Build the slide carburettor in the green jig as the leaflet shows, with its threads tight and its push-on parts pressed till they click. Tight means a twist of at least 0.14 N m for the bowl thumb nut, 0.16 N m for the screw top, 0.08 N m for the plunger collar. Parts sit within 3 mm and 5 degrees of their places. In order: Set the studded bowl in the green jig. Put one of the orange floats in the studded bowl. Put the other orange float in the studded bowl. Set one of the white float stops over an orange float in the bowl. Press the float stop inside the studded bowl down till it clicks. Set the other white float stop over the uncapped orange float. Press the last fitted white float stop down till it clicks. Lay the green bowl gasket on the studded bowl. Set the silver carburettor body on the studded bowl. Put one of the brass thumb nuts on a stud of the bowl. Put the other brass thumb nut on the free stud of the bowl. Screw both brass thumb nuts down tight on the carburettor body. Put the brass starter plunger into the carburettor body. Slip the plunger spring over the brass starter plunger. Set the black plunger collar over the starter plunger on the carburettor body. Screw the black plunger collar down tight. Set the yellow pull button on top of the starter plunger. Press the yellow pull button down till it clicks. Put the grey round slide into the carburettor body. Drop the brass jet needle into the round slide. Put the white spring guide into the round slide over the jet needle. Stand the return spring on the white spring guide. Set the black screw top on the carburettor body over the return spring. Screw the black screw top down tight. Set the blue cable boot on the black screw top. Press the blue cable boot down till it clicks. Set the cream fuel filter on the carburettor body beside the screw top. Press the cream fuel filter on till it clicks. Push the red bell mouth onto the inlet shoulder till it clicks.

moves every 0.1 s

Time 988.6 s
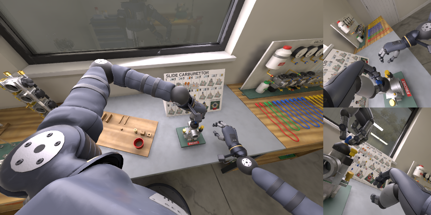C548 R580638332484570570505430571023t515528624i524566625m506566626r490540566l479539560e620594214 L545614330504600497407502462007t515466624i524444626m506443625r490457557l478459551e444554346 E532548

Lt500503500i500496500m500496500
Lt500505500i500492500m500493500r500501502l500500501
Lt500503500i499494500m500495500r500502504l500501504
Lr500501503l500501503
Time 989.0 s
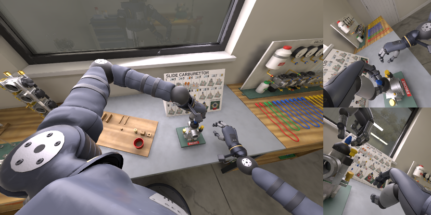C548 R580638332484570570505430571023t515528624i524566625m506566626r490540566l479539560e621594214 L545614330504600497407502462017t515469624i524438626m506438625r490458558l478459552e444554346 E532548

Lr500503504l501502505
Lr500502504
Ll501501504
Lr500500502
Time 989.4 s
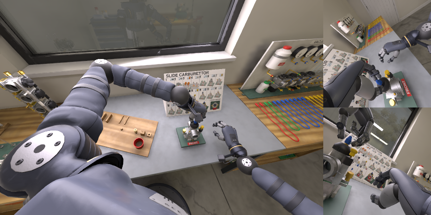C548 R580638332484570570505430571023t515528624i524566625m506566626r490540566l479539560e621594214 L545614330504600497407502462020t515470624i523435626m506436625r490461563l479461558e444554346 E532548

L500497500r500500502
L500492500r500499501
L500490499r500499501
L500494499r500499501
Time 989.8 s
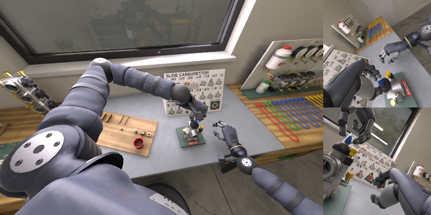C548 R580638332484570570505430571023t515528624i524566625m506566626r490540566l479539560e621594214 L545611330504600497408502462020t515470624i523435626m506436625r490460565l479461559e444553346 E532548

hold
hold
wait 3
L501500500
hold
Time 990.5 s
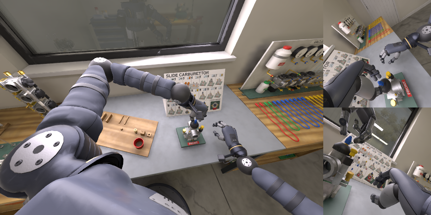C548 R580638332484570570505430571023t515528624i524566625m506566626r490540566l479539560e621594214 L545611330504600497407502462020t515470624i523435626m506436625r490460566l479461559e444552346 E532548

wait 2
Lt500502500i500498500
Lt500510502i500488502m499508494
Lt500525502i497473502m499518477
Lt500535500i495466499m499520461
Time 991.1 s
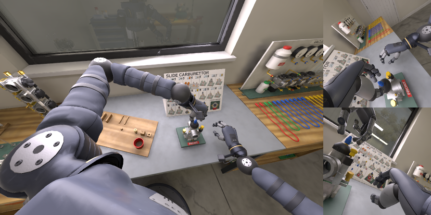C548 R580638332484570570505430571023t515528624i524566625m506566626r490540566l479539560e621594214 L545611330504600497407502462032t515480626i523423628m505445617r490460566l479461559e444552346 E532548

Lt500532497i494472496m502511459
Li494485496m501501475
Lm500500488
Li498498499m500500496
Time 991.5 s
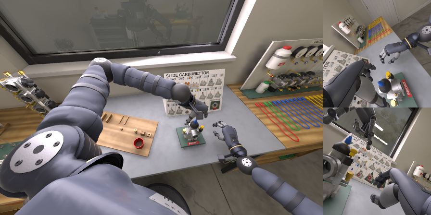C548 R580638332484570570505430571023t515528624i524566625m506566626r490540566l479539560e621594214 L545611330504600497407502462070t515511623i516395624m506456577r490460566l479461559e444552346 E532548

hold
Lt500492501i500508501m500500499
Lt500489501i500512501
L500499500t500486501i500512501
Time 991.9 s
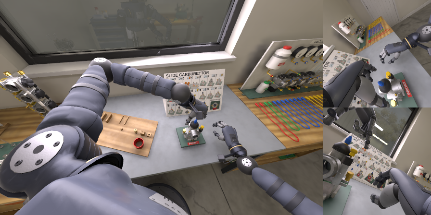C548 R580638332484570570505430571023t515528624i524566625m506566626r490540566l479539560e621594214 L545611330504600497407502462061t515505624i515403626m506456575r490460566l479461559e444552346 E532548

L500499500501500500500t500489497i500507499
Lt500489491i500508490
L500500500t501487483i500509485
Li501510483
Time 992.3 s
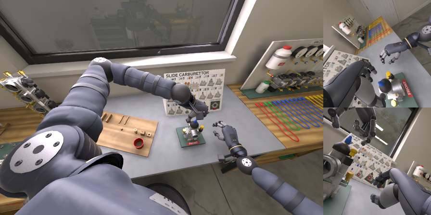C548 R580638332484570570505430571023t515528624i524566625m506566626r490540566l479539560e621594214 L545611330504600498407503462041t515492619i515415621m506456574r490460566l479461559e444552346 E532548

L500499501501500499500t501489490i501509490
Lt500489496i501510496
Lt501490499i501510499
Lt501491500i502512500
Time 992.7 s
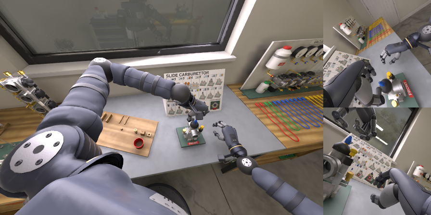C548 R580638332484570570505430571023t515528624i524566625m506566626r490540566l479539560e621594214 L545610331505600499408504462021t517478606i517428608m506456574r490460566l479461559e444552346 E532548

Li501505500
L501499500501500500500t500496500i500505500
Lt500499500i500501500
Lt500499497i501509496m500500499r500500499l500500499
